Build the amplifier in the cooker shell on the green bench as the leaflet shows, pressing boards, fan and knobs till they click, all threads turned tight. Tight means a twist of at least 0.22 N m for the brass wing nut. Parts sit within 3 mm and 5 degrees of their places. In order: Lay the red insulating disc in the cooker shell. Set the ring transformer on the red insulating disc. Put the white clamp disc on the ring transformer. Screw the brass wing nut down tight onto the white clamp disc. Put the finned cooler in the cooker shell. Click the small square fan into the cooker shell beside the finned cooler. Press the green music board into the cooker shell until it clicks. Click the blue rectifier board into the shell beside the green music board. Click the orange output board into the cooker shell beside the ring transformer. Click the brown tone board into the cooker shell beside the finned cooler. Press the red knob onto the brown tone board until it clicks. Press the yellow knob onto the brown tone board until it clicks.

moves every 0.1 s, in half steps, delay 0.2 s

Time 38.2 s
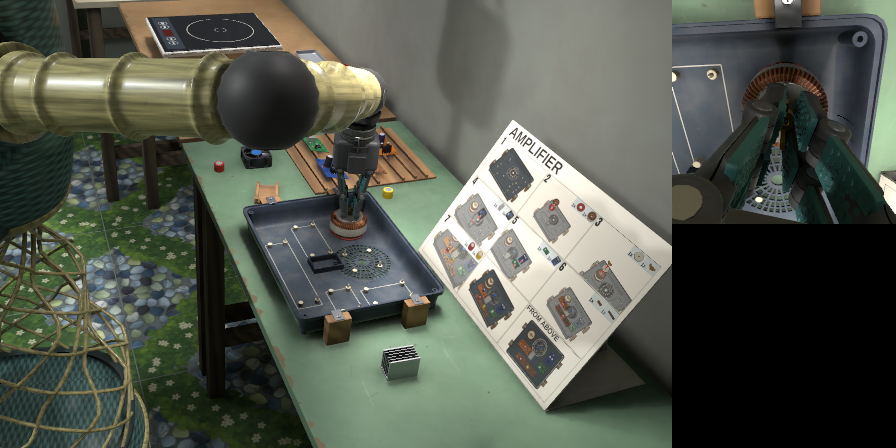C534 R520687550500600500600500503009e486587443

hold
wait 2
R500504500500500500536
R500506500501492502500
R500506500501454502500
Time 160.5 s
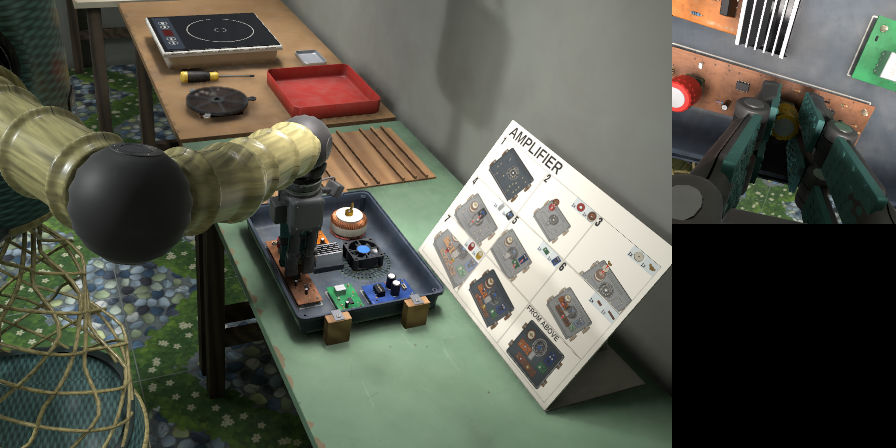C534 R496691507500600500536500407017e456596400

hold
hold
R501520498
R501516498
R500510500
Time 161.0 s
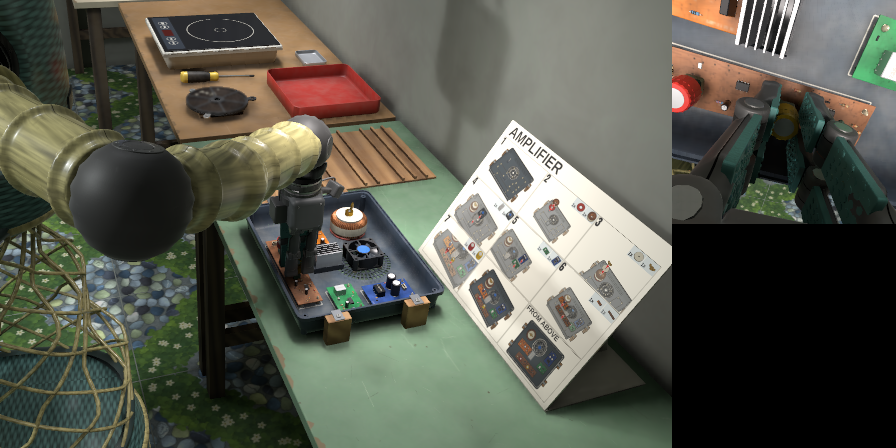C534 R496691507500600500536500407017e457596400

R500506500
R502502501
R502498501
R502496501
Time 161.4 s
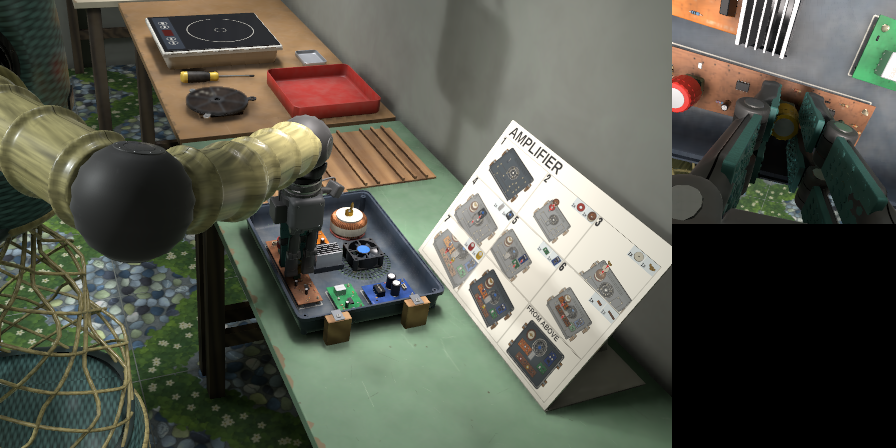C534 R496691507499600500536500407017e457596400

hold
hold
R500498500500500500512
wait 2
R499500502
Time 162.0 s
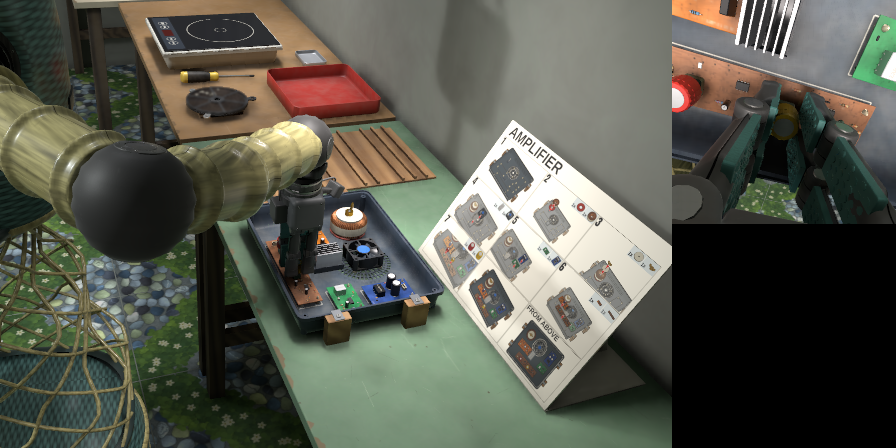C534 R496691507499600499536500407030e457596400

hold
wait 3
R500484500
R500464500
R498444501
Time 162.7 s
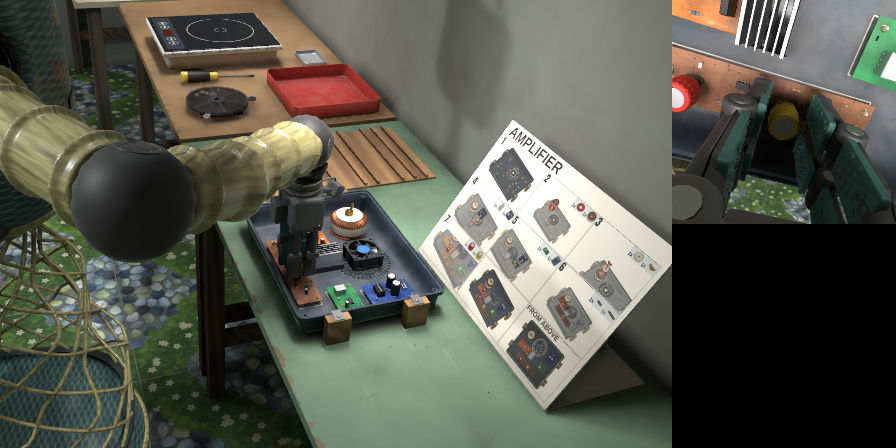C534 R496691507499600500536500407029e456596400

R496430499
R487422488e469488475
R477422477500500500540
R470436467501500498540
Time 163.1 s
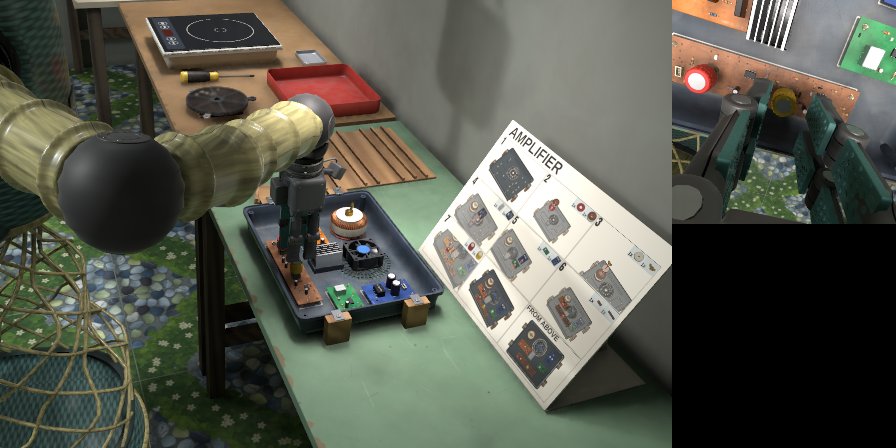C534 R495675506500600500536500407029e452592397

R466452464500500500540
R469470471500500500540
R477484477500500500540
R487494488498500501529
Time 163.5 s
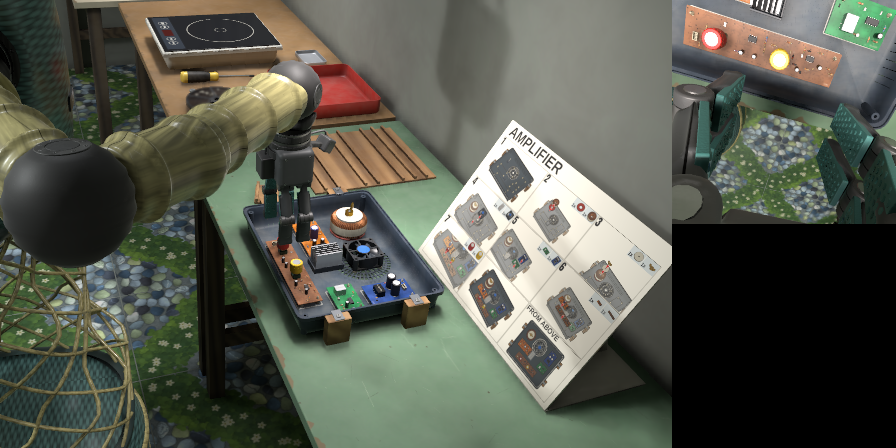C534 R489665499500600500536500407074e441593389

hold
hold
hold
hold
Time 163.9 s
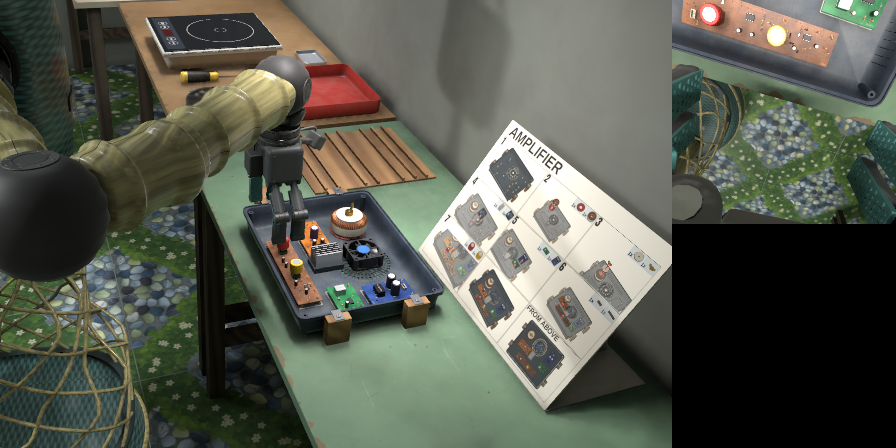C534 R487664497500600500536500407112e440593388

hold
hold
hold
hold
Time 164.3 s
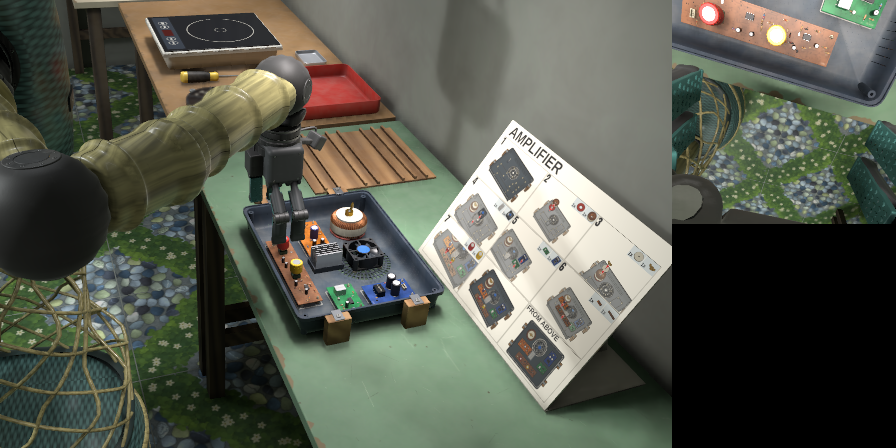C534 R487664497500600500536500407112e440593388

hold
hold
hold
hold
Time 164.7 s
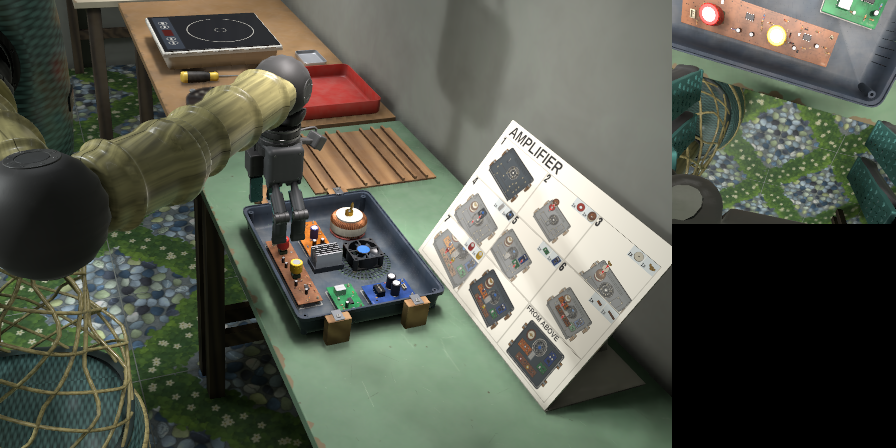C534 R487664497500600500536500407112e440593388

hold
hold
hold
hold
